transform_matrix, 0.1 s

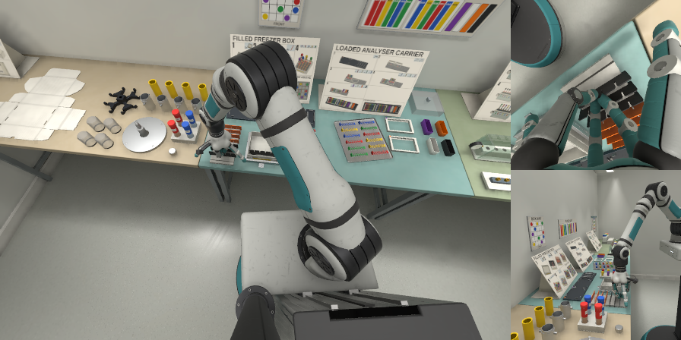R 513 311 44, 0 0 -100, 99 -17 0, 2, tips 0 -8 146, 107 -35 134, 6 7 148, -7 7 147, -107 -35 134. Base. Camera 6 186 855, 45 -2 -89, -5 -100 0
matrix: 0.166 0.986 0.002 0.513 0.986 -0.166 0.002 0.311 0.002 0.001 -1.000 0.044; gripper: 0.002; thumb: 0.000 -0.008 0.146; index: 0.107 -0.035 0.134; middle: 0.006 0.007 0.148; ring: -0.007 0.007 0.147; little: -0.107 -0.035 0.134
base: 0.000 0.000 0.000

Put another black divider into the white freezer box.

matrix: 0.166 0.986 0.010 0.515 0.986 -0.166 0.009 0.301 0.010 0.008 -1.000 0.074; gripper: 0.000; thumb: 0.000 -0.005 0.145; index: 0.102 -0.034 0.138; middle: 0.003 0.005 0.145; ring: -0.003 0.004 0.145; little: -0.102 -0.034 0.138
